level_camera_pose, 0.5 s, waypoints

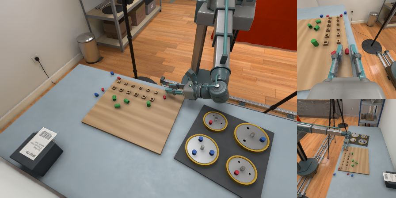R 66 589 576, -81 34 48, 51 1 86, 22. Base. Camera 633, -5 75 66, 100 7 0
R516647394419534548551501586022 B500500500

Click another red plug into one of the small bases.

R516651394 B500501500
